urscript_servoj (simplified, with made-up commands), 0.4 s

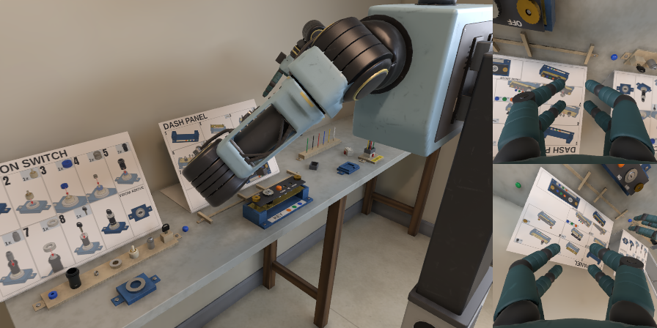R joints 57 47 -55 111 62 -75 -70, 543 -129 1161, 45 31 -84, -57 82 0, 40, tips 19 -28 131, 19 28 131, -19 28 131, -19 -28 131. L joints 35 35 -67 109 12 -82 -14, 491 122 980, 56 8 -82, -16 99 -1, 28, tips 18 22 131, 19 -22 131, -19 -22 131, -19 22 132. Torso joints 877. Base. Camera -204 710 1454, 65 -63 -44, -69 -72 1
right: servoj([1.0019, 0.8241, -0.9565, 1.9411, 1.0789, -1.3143, -1.2286])
right: rq_move(163)
right: set_thumb([0.019, -0.028, 0.131])
right: set_index([0.019, 0.028, 0.131])
right: set_middle([-0.019, 0.028, 0.131])
right: set_ring([-0.019, -0.028, 0.131])
left: servoj([0.6085, 0.6056, -1.1742, 1.9102, 0.2011, -1.4286, -0.2396])
left: rq_move(192)
left: set_thumb([0.018, 0.022, 0.131])
left: set_index([0.019, -0.022, 0.131])
left: set_middle([-0.019, -0.022, 0.131])
left: set_ring([-0.019, 0.022, 0.132])
set_torso([0.877])
set_base([0.000, 0.000, 0.0000])

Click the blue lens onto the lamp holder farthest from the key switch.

right: rq_move(162)
right: set_thumb([0.019, -0.029, 0.131])
right: set_index([0.019, 0.029, 0.131])
right: set_middle([-0.019, 0.028, 0.130])
left: servoj([0.6035, 0.5421, -1.0089, 1.6937, 0.1750, -1.6540, 0.0686])
left: set_ring([-0.019, 0.022, 0.131])
set_base([0.000, 0.000, 0.0002])
